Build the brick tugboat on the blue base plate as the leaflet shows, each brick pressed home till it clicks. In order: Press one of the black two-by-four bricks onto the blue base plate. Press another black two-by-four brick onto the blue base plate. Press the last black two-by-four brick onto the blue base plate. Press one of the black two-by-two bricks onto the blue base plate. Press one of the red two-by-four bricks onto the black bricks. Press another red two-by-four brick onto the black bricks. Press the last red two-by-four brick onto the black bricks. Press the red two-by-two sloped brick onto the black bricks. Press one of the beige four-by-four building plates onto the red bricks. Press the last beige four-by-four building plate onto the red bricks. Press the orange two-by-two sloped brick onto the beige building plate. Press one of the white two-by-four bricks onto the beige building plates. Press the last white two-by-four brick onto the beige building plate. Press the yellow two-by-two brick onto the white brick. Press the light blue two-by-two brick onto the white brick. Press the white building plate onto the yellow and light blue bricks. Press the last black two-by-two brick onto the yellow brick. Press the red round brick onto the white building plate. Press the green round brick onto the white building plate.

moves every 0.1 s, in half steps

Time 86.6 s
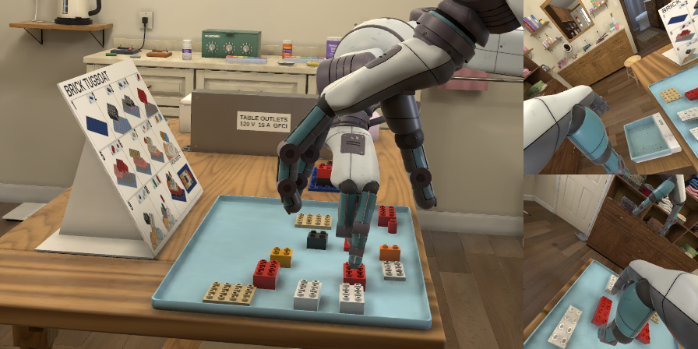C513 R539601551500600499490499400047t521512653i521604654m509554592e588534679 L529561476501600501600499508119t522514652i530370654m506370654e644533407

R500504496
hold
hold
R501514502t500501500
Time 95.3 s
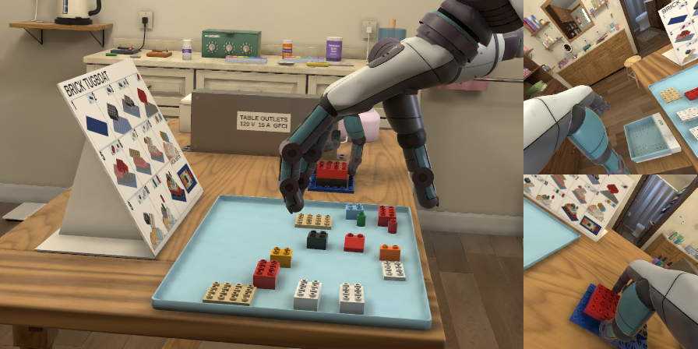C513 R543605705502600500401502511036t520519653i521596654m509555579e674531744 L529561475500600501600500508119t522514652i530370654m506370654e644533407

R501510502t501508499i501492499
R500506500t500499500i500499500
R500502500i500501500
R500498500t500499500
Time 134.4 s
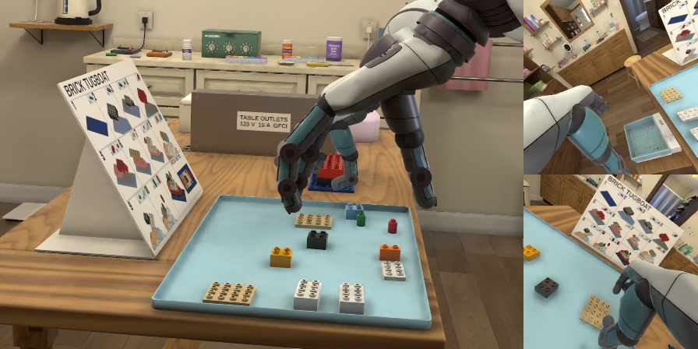C513 R530599628500600501401500511031t524522636i524594637m509554592e622518718 L529561476501600501600499508119t522514652i530370654m506370654e644533407

R499516489
R499504498
hold
hold
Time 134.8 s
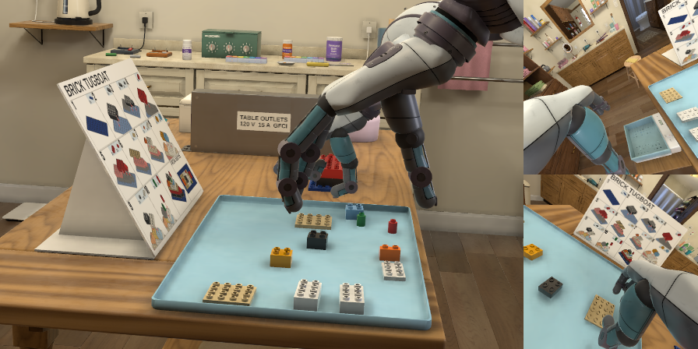C513 R529601627500600500401500511031t524522636i524594637m509554592e620519718 L529561476501600501600499508119t522514652i530370654m506370654e644533407

R500512500500498500500
R498524501
R499534503
R499536503502500499500
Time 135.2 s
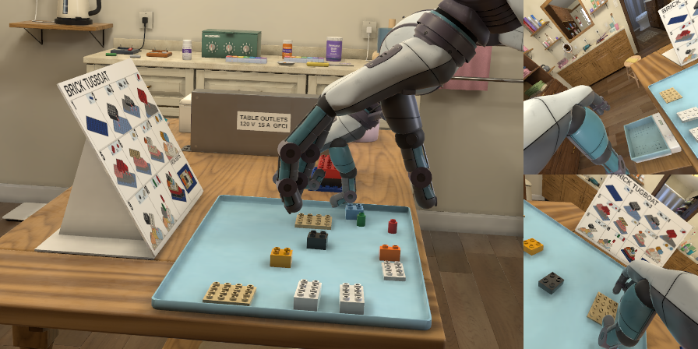C513 R529607627500600500400500510031t524522636i524594637m509554592e620522718 L529561476501600501600499508119t522514652i530370654m506370654e644533407

R500534500e491514495
R500526500e494510496
R500520500e498508501
R500512500
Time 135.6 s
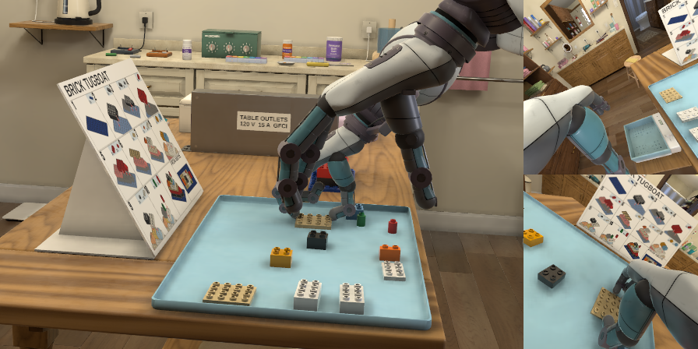C513 R529612627500600501400500510031t524522636i524594637m509554592e618525717 L529561476501600501600499508119t522514652i530370654m506370654e644533407

R500506500
hold
hold
R500502500t500502498
Rt500505498
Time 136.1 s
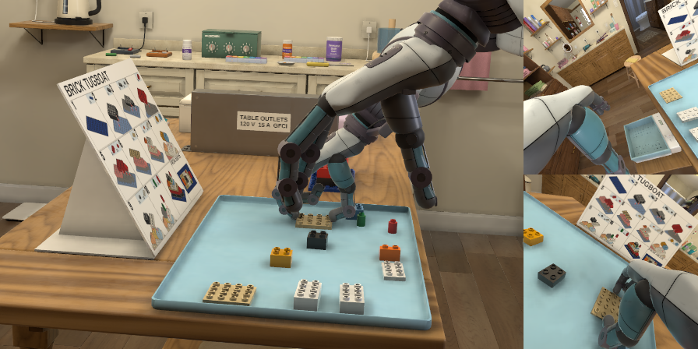C513 R529612627500600501400500510031t524523635i524594637m509554592e618525717 L529561476501600501600499508119t522514652i530370654m506370654e644533407

R500504500t500501500
Rt500501501i501496500
R500504500t500502500i501494499m500500497
R500502500m500499496
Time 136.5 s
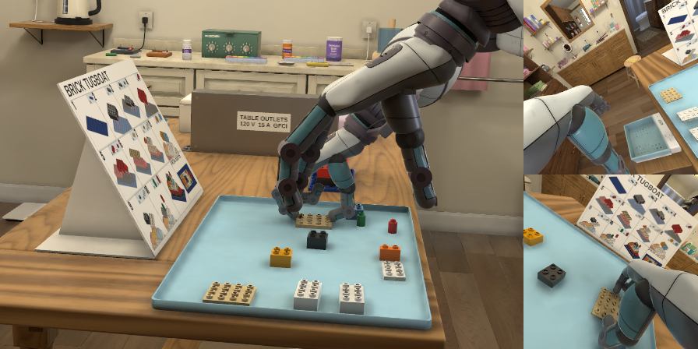C513 R529612627500600501400500510030t524523635i524594637m509554591e618525717 L529561476501600501600499508119t522514652i530370654m506370654e644533407

R502494499t500503500m500500496
R502480499m500500496
R501460506t500503499
R501448517t500504499m500500497e521470512 Le498500501
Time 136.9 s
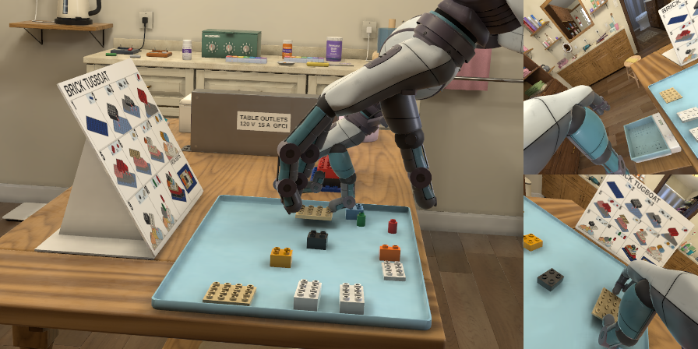C513 R529606628500600501400500510028t524524635i524592637m509554586e619523718 L529561476501600501600499508119t522514652i530370654m506370654e644533407

R508450545i500497499m500500497e541470525
R515456573t500505499i500496499m500500496e562482542
R517468592e575494551
R518474598m500501497e579496549
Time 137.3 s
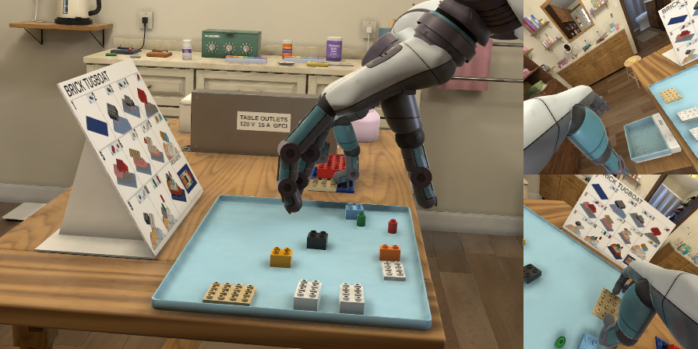C513 R532598645500600501400500510028t524524635i524592637m509554582e632519726 L529561476500600501600499508119t522514652i530370654m506370654e644534407

R518482600e583500549
R518484598m500501498e580506544
R518490600e579514540
R518492602e576514535
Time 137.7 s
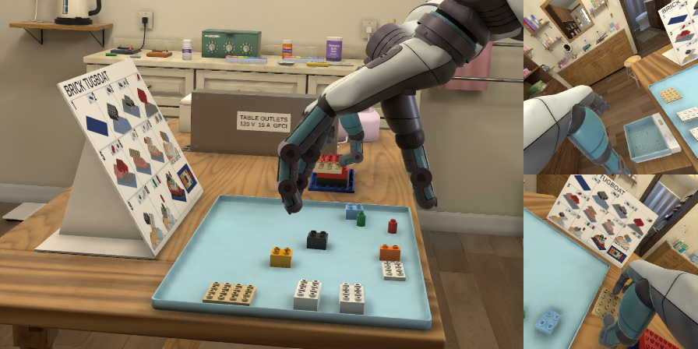C513 R537595666500600501400500510028t524525635i524592637m509555580e649521736 L529561476500600501600499508119t522514652i530370654m506370654e644534407

R518494602e574514531
R518498600e573514527
R518504600500502500500e566518522
R517506596e565518520
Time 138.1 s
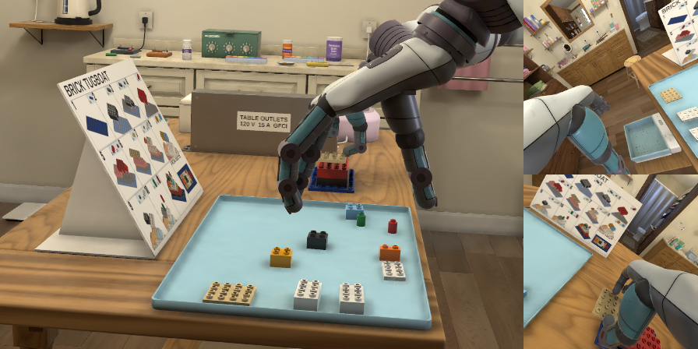C513 R541595688500600501401500510028t524525635i524592637m509555580e665524742 L529561476500600501600499508119t522514652i530370654m506370654e644534407

R514510586e554520516
R513516569e541518512
R509522547e526514508
R506524526e512508503
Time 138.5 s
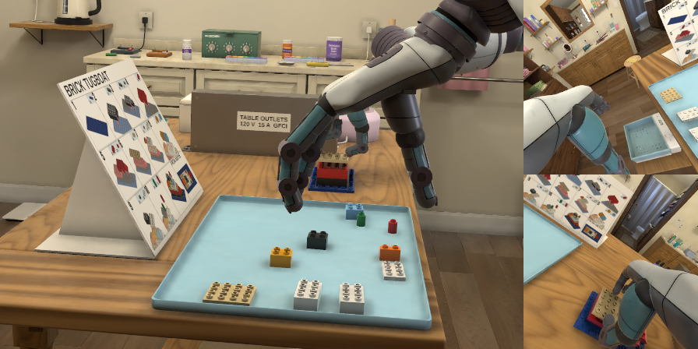C513 R543599702500600501401500510028t524525635i524592637m509555580e674528744 L529561476500600501600499508119t522514652i530370654m506370654e644533407

R501512511
R499504503
hold
hold
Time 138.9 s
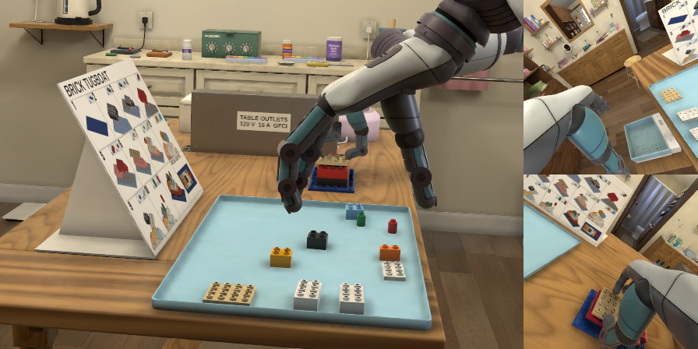C513 R543600703500600501401500510028t524525635i524592637m509555580e675528744 L529561476501600501600499508119t522514652i530370654m506370654e644534407

R500502496503498501500
R499502494504496500500
R500504496
R499506498
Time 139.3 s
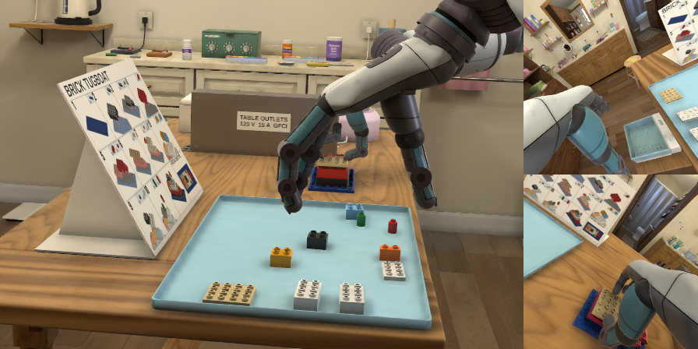C513 R543600702500600503400500509028t524525635i524592637m509555580e674528744 L529561476501600501600499508119t522514652i530370654m506370654e644534407

R500506500
R500506500
hold
hold
hold
